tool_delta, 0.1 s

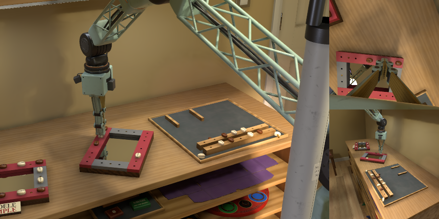R -234 836 1570, 0 100 0, 18 0 98, 0. Camera 1681, 0 43 90, 100 -1 0

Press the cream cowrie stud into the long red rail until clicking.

R486503492500500505500
